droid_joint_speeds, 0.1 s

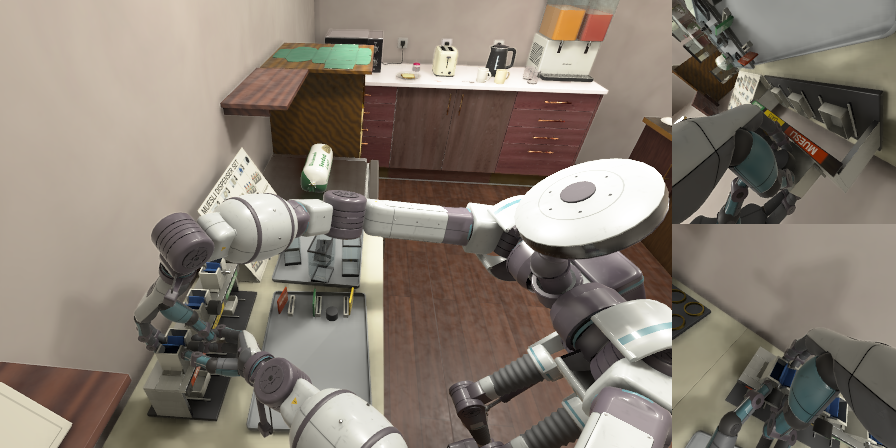R joints 130 13 -72 54 -113 97 -130, 953 -33 195, -27 7 -96, 94 -22 -28, 98, tips 22 -3 153, 34 116 155, 9 116 155. L joints 136 38 -107 97 34 -6 -40, 931 -27 161, 96 -28 -2, 27 90 35, 24, tips 20 -34 153, 35 -79 154, 7 -77 152. Torso joints 325. Base. Camera 727 517 867, -15 -79 -59, -98 18 1

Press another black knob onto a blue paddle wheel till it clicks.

[0.03, -0.07, -0.01, -0.19, -0.01, -0.05, -0.10, 0.34, 0.000, 0.000, 0.000, 0.000, 0.000, 0.000, 0.000, 0.000, 0.000, -0.25, 0.15, 0.30, 0.15, -0.10, -0.06, 0.02, 0.93, 0.000, 0.000, 0.000, 0.000, 0.000, 0.000, 0.000, 0.000, 0.000, 0.000, 0.000, 0.000, 0.00]
